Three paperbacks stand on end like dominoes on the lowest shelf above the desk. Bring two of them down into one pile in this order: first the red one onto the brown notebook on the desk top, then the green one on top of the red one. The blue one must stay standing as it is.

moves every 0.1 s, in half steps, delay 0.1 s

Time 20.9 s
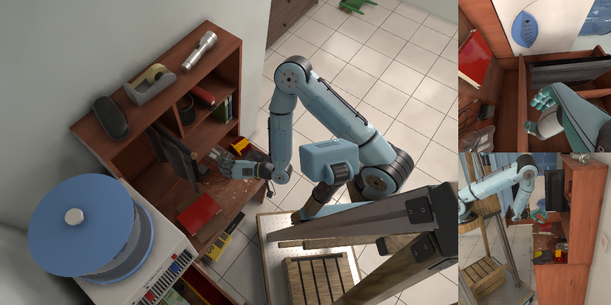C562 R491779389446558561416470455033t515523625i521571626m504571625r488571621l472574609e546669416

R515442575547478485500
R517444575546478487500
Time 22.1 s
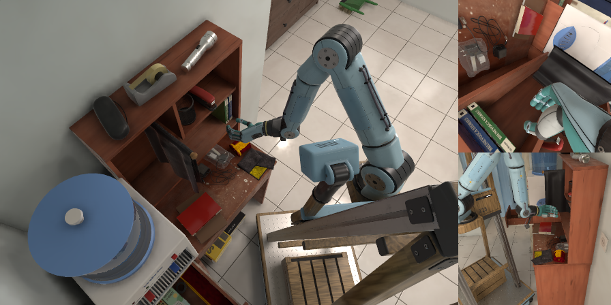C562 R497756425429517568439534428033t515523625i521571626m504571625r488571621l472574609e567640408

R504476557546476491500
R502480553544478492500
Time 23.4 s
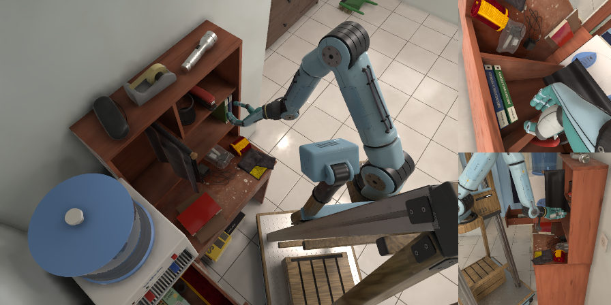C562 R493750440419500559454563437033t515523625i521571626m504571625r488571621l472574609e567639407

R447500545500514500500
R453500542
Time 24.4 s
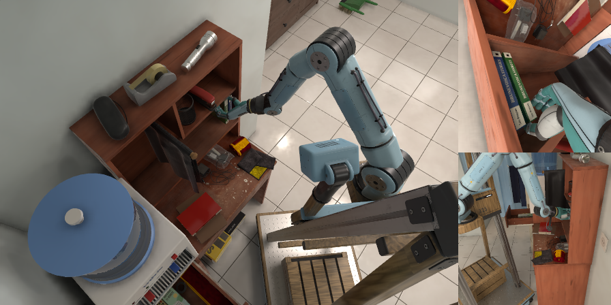C562 R481753449424500565450563441035t514521625i521571626m504571625r488571621l472574609e561644408

R473500466
R473500466t501503499
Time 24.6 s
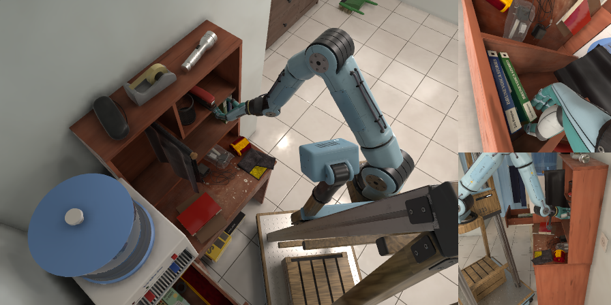C562 R479753447424500565450563441035t514521625i521571626m504571625r488571621l472574609e560644407

R477488476t502503500
R484476487t502503500
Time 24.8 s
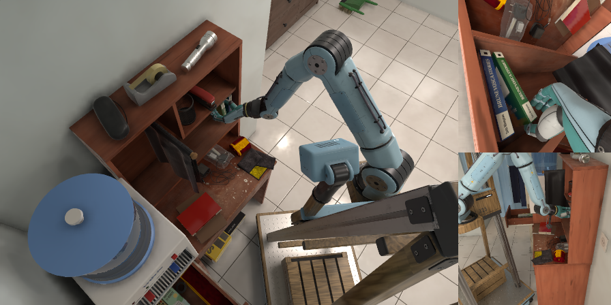C562 R477753445424500565450563441034t513522624i521571626m504571625r488571621l472574609e559644405

R492476497t503503500
R498484500t501500500
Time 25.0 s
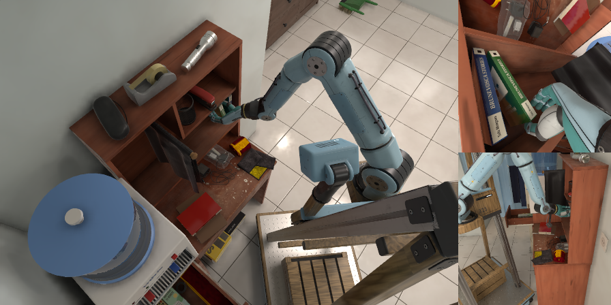C562 R476751444424500565450563441032t515524624i521571626m504571625r488571621l472574609e559643404

R500492500t500499500
hold
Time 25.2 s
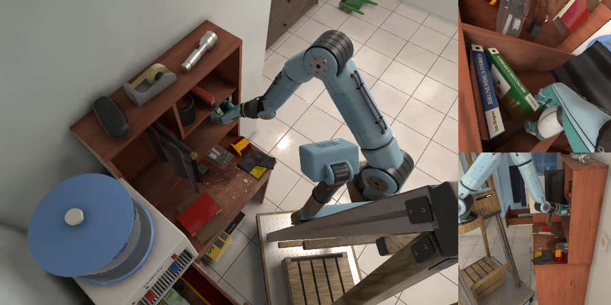C562 R475750444424500565450563441032t516524624i521571626m504571625r488571621l472574609e560643404

Rt499499500
hold
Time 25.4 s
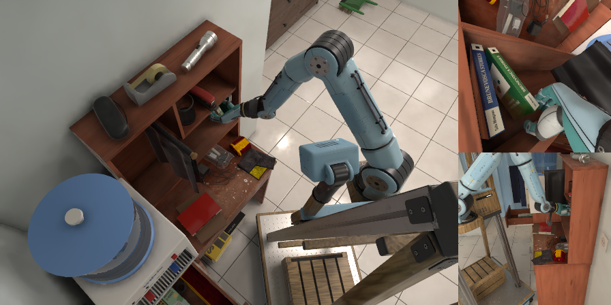C562 R475750444424500565450563441033t515523624i521571626m504571625r488571621l472574609e560643404

R497500504495500503500
R494508513487502506500
R491518521477506507500
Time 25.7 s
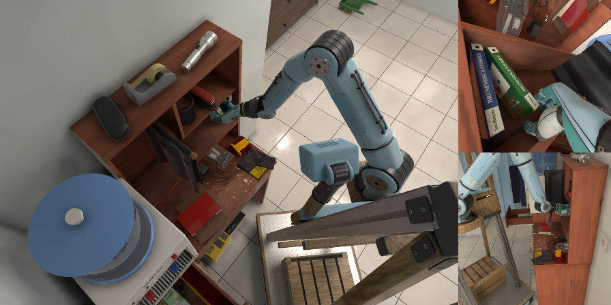C562 R475750444424500565449562440033t515523624i521571626m504571625r488571621l472574609e560643405

R489526523469512506500
R491532519464514501500e508524540
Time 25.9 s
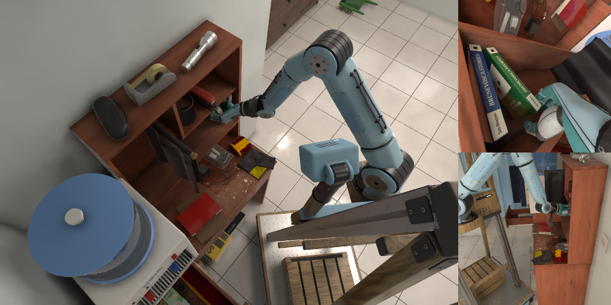C562 R474752446425503566447557437033t515523624i521571626m504571625r488571621l472574609e560645408

R495538518460516498500
R502542512458516494500
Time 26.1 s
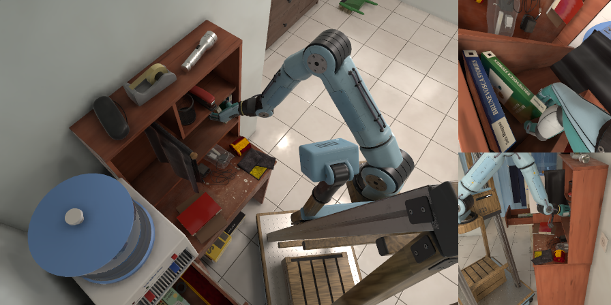C562 R473755448428510568444550434033t515523624i521571626m504571625r488571621l472574609e561647411

R506544511459516490500
R509540507463514489500
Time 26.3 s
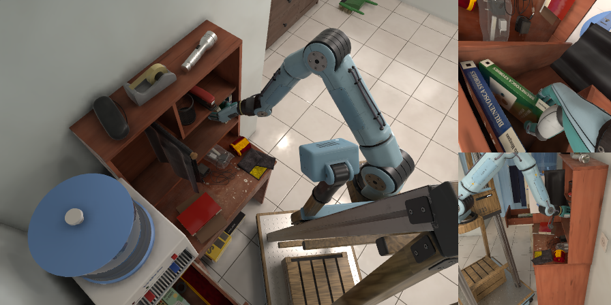C562 R474759449431519570442543431033t515523624i521571626m504571625r488571621l472574609e561649414

R510538503471512490500
R510528503479508493500
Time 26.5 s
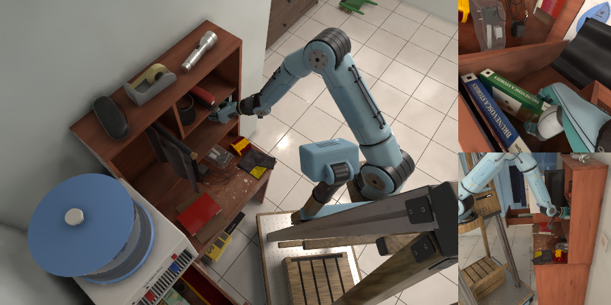C562 R474763450435529570441538429033t515523624i521571626m504571625r488571621l472574609e562650416

hold
R504506499
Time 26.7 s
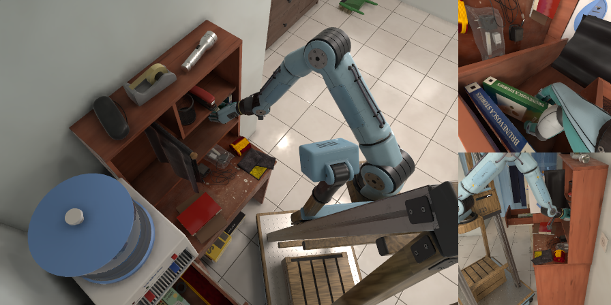C562 R475766450437534570440535428033t515523624i521571626m504571625r488571621l472574609e563651417

hold
hold
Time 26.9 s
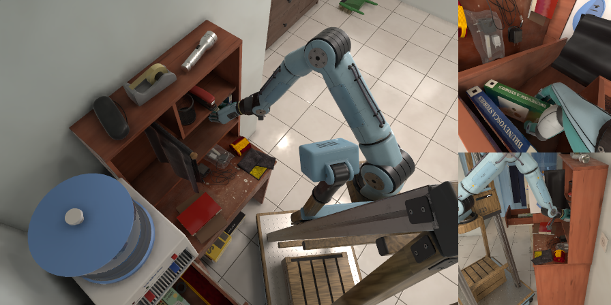C562 R475766450437535569439534428033t515523624i521571626m504571625r488571621l472574609e563651417

hold
R500500498t500501500i500497499m500499500r500499500l500498500
R498500498t500504500i500494499m500496500r500495500l500495500
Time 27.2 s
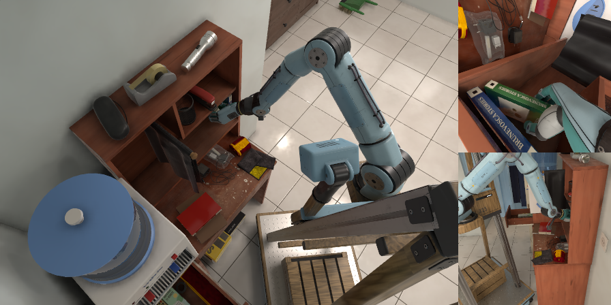C562 R475766450437535569439534428033t515523624i521571626m504571625r488571621l472573609e563651417

R499500496i500494500
R499500496t500504500i500501500m500496500r500495500l500495500
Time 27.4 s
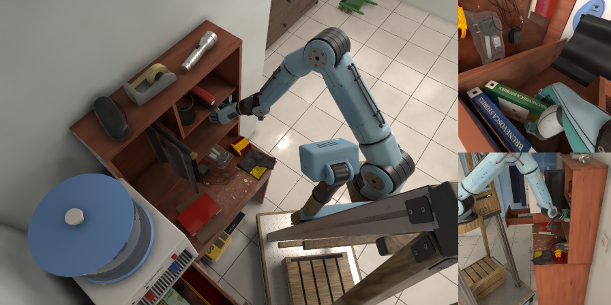C562 R475767450437535569440534428027t515526624i521567625m504568625r488567621l472570609e562651417

R499500496t500503500m500496500r500495500l500495500
R499500496t500503500m500496500r500495500l500495500
